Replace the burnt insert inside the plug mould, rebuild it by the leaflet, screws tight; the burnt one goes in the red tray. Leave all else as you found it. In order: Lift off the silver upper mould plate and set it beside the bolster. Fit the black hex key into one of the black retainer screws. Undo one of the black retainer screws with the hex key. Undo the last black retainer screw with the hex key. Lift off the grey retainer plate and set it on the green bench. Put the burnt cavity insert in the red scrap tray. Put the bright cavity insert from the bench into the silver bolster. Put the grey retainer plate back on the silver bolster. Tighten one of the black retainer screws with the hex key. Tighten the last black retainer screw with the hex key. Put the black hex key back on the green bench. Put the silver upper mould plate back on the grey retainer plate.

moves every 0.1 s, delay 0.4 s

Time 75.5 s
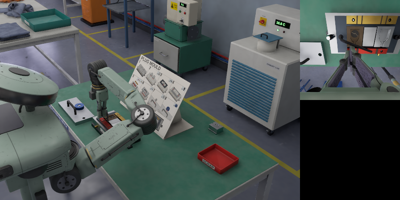C530 R441720597499600500557500418000e494683527

hold
hold
hold
R500493500
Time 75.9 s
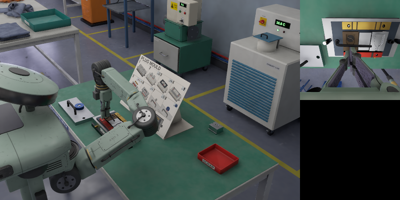C530 R444720596499600500557500418000e495683526

R500485500
R500481500
R500482500500498500540
R500489500500484500540
R500496500500469500540e500502502
R500500500500460500540e500501501
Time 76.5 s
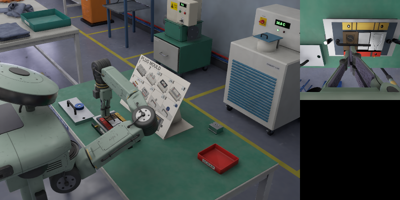C530 R444716596499600500557500418000e494681526

R500501500500458500540
R500500500500458500540e500500500
R501501500500460500540e501499498
R505502498501468500540
